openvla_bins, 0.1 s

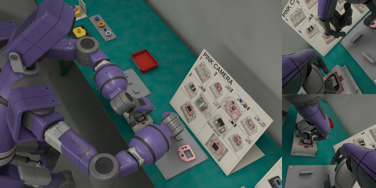R 100 152 1648, -1 64 77, 8 -77 64, 27, tips 16 18 106, 16 77 108, 6 43 74, -10 40 66. L 2 93 1722, -13 47 87, -85 40 -34, 11, tips 17 -28 106, 18 -66 108, 6 -43 74, -10 -40 66. Base. Camera 1437, 0 -64 -76

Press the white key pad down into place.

128 128 128 128 128 128 73 128 128 128 128 128 128 128 128 128 128 128 128 128 130 130 128 128 128 30 128 128 128 128 128 128 128 128 128 128 128 128 128 128 128
